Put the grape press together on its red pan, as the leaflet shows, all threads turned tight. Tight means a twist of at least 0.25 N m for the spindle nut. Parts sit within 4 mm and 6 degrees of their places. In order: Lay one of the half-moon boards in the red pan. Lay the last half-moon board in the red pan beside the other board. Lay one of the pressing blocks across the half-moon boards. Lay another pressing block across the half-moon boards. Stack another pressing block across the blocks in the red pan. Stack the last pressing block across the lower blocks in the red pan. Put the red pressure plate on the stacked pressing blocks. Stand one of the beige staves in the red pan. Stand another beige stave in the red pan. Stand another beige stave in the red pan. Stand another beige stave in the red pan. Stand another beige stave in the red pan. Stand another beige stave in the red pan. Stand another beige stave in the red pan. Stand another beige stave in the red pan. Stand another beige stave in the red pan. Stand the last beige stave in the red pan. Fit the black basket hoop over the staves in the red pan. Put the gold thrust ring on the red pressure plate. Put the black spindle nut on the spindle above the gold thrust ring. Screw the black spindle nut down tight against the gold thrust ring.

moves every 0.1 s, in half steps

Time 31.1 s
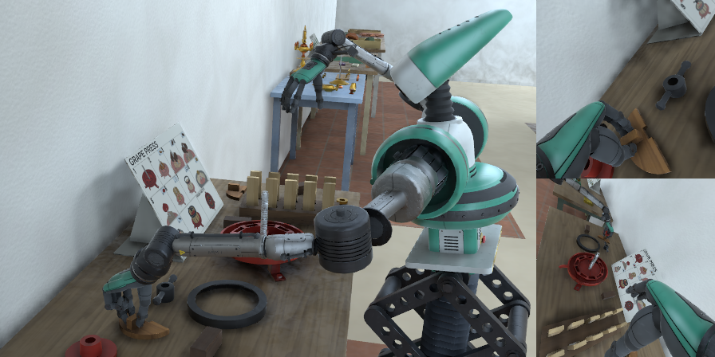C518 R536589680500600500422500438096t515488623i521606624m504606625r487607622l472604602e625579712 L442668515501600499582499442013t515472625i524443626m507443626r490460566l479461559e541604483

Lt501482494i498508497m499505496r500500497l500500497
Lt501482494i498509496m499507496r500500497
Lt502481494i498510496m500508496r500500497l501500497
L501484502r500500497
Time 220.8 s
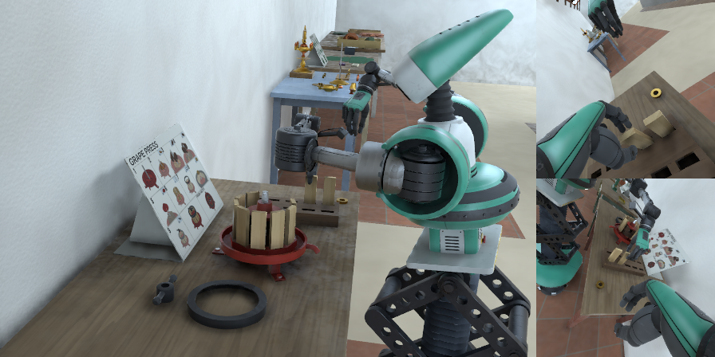C518 R588623755501600500436501423028t515526625i523569625m506568625r490540566l479539560e648590711 L543646685500600500487500401030t515476624i524430626m506431625r490460567l478461560e524592579

hold
hold
hold
Lt501492500i498504500m498503501
Lt500493500i499503500
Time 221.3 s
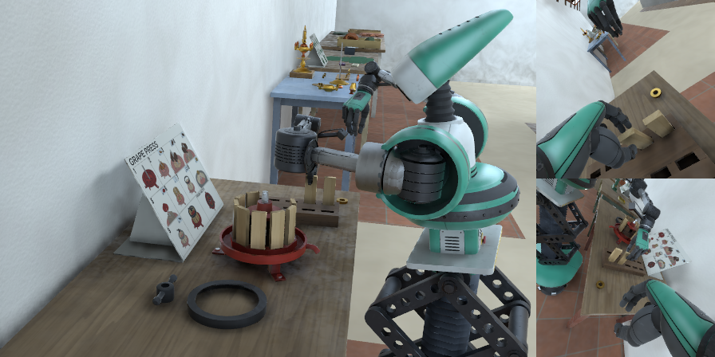C518 R588623755501600500436501423028t515526625i523569625m506568625r490540566l479539560e648590711 L543646685500600500487500401025t516472625i523432626m505432626r490460567l478461560e524593579

Lt500493500i499503500m498504500
Lt500492499i500503500m499505499
Lt501492499m499505499
Lt501492499i499503500m500505499
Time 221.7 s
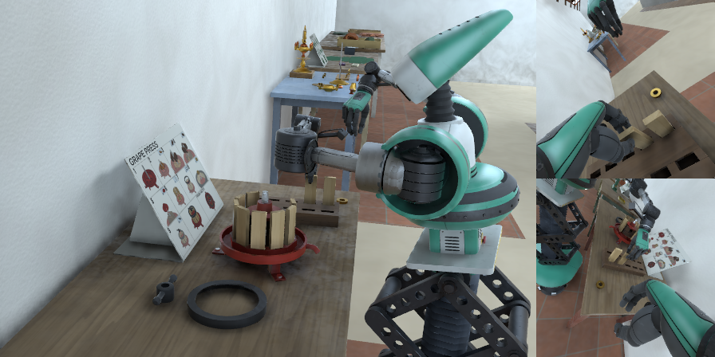C518 R588623755501600500436501423028t515526625i523569625m506568625r490540566l479539560e648590711 L543646685500600500487500401011t516463624i522436626m504437625r490460567l478461560e524593579

Lt501493499i499504500m500505499
Lt501492499m500505499
Lt500491498i500505499
Lt500489497i500506498
Lt500487496m501505498
hold
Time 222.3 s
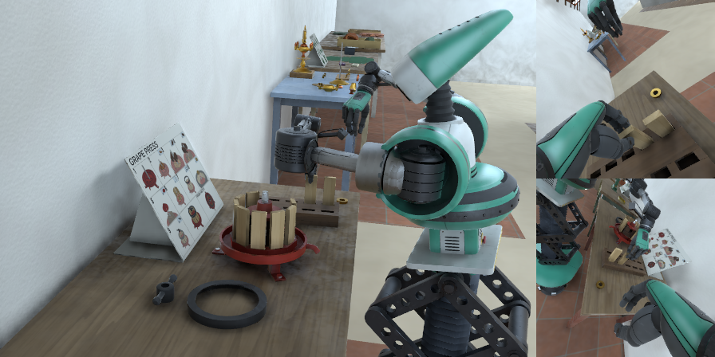C518 R588623755501600500436501423028t515526625i523569625m506568625r490540566l479539560e648590711 L543646685500600500487500401008t516461624i522438626m503438626r490460567l478461560e524593579

L500496500t499487496
L500470500
L499442498
L498436488498502501500
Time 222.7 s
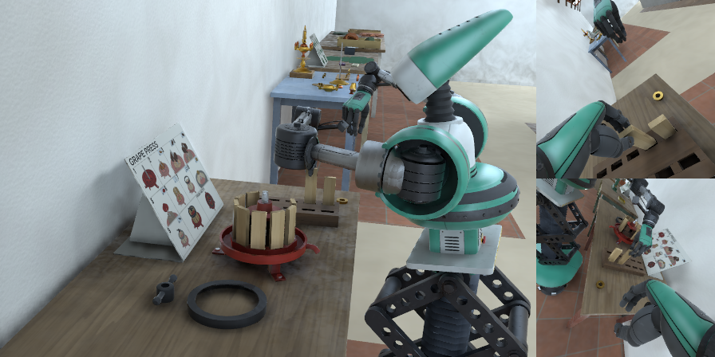C518 R588623755501600500436501423028t515526625i523569625m506568625r490540566l479539560e648590711 L543638685500600500487500401007t516460625i522437626m504438626r490460567l478461560e523591578

L494444477500508500500
L484456450500516500500
L474464422500522500500e466494429
L467476397499528498500e461504410
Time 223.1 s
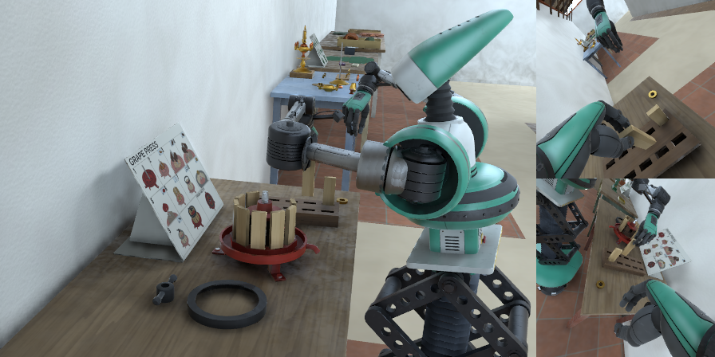C518 R588623755501600500436501423028t515526625i523569625m506568625r490540566l479539560e648590711 L539629673499600500475500403007t516460625i522437626m504438626r490460567l478461560e519588570

L461484380499534498500e463516398
L460496372497538499500e471526396
L461498374499538498500e481526394
L461502374499536498500e490526397
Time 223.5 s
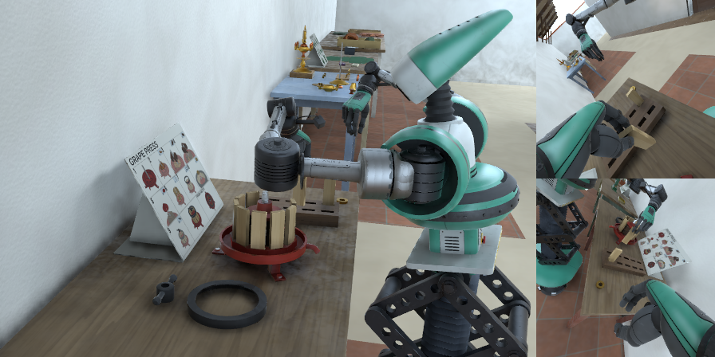C518 R588623755501600500436501423028t515526625i523569625m506568625r490540566l479539560e648590711 L531628647500600501451501413007t516460625i522437626m504438626r490460567l478461560e512592547

L461506376497536499500e498524405
L463508386497534499500e504518418
L468510401497530499500
L476512422497524499500
